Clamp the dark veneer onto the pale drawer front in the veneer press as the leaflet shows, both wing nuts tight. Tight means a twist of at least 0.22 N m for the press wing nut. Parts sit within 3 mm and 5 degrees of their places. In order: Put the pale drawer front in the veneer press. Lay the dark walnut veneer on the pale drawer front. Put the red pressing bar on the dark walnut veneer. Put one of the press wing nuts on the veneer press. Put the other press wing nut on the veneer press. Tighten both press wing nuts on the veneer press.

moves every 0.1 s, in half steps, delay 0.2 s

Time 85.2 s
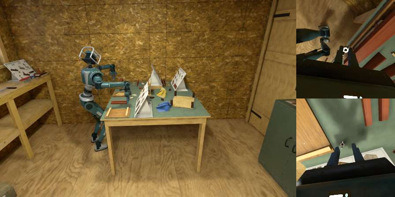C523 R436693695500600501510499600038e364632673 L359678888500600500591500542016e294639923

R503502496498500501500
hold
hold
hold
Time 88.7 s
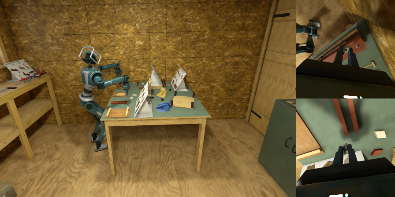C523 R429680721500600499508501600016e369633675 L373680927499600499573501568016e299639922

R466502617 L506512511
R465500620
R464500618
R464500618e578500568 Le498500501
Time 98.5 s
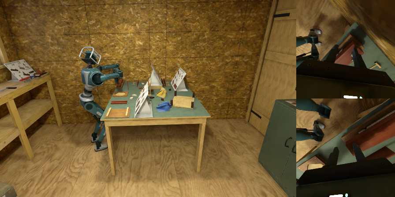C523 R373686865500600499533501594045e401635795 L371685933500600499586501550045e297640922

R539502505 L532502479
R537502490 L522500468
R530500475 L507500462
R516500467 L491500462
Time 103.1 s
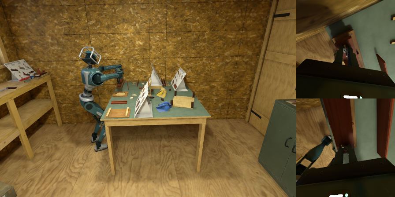C523 R379688870500600500600500500016e398637797 L380688933500600500578500438016e306640920

R502500499500564500500 L500498500500562500500
R502500499501562497500 L500498500500564500500
R502500499501562497500 L500498500500564500500e503492501
R502500499500550500500 L500498500500550500500
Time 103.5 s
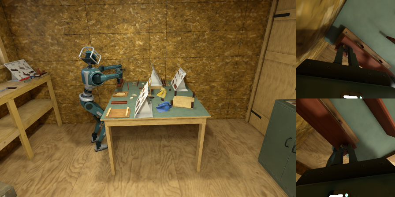C523 R379688870499600500587501451016e398637797 L380688933500600500539500408016e306640920

R502500499500526500500 L500498500500526500500
hold
R502500499499506498500
hold
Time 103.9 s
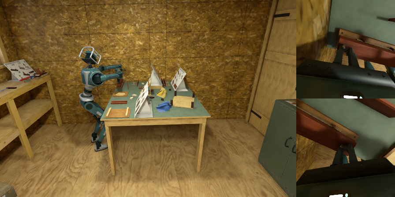C523 R379688870500600500568501427016e398637797 L380688933500600500508500400016e306639920

hold
R502500499500504500529 L500498500500504500529
hold
hold
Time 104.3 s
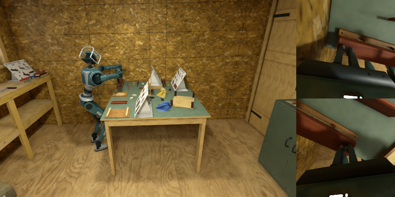C523 R379688870500600500567500426016e398637797 L380688933500600500507500400016e306639920

R498500501
hold
hold
R500490500 L500490500
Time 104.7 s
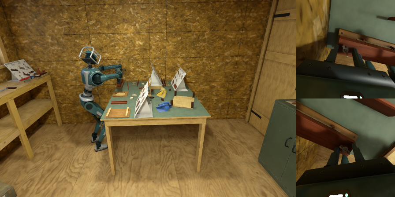C523 R380689870500600500566501425044e398637797 L380687933500600500506500400045e306639920

R500474500 L500468500
R498452501 L500438500
R498430501 L499410498
R497414495 L491400487
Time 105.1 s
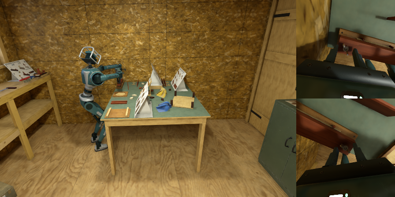C523 R380687870500600500566500425045e398636797 L380686933500600500505500400045e306638920

R495406487 L473404466e484462504
R491416466e510442477 L457430448e460464510
R484440439e527446452 L444466432e444474514
R482466422e535456437 L444490432
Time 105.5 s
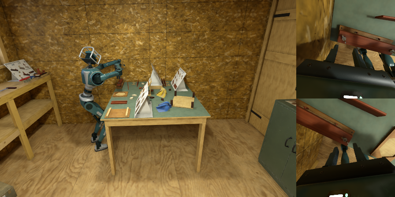C523 R379668869500600500566500425045e398626797 L377664930500600500505500400045e305630920

R481488420e533472438 L457500448
R484500434 L475502470
R488502452 L489504488
R492502472
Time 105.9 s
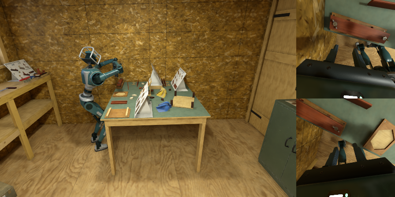C523 R375659853500600501566500425045e404617785 L366659916501600501505501400045e295627922

R496502488
hold
hold
hold
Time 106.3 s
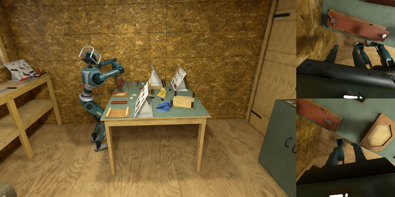C523 R373659846500600500566500425045e407616780 L365659915500600500505500400045e293627923

hold
hold
hold
hold
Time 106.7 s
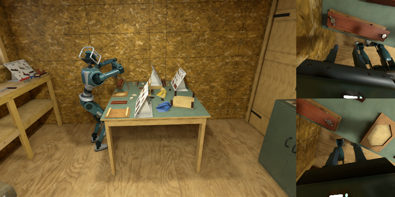C523 R373659846500600500566500425045e407616780 L365659915500600500505500400045e293627923

hold
hold
hold
hold
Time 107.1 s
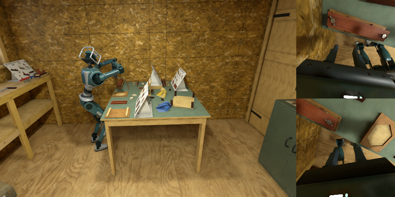C523 R373659846500600500566500425045e407617780 L365659915500600500505500400045e293627923

done
